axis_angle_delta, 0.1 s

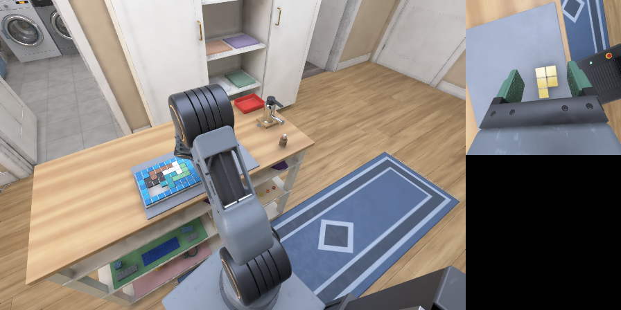R 436 -213 879, -16 -63 -76, -97 25 0, 77. Base. Camera -1 114 1514, 50 -45 -74, -67 -74 0

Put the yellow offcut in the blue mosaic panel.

position: 0.0 0.0 -0.3; gripper: 6.2
base: 0.0 0.0 0.0
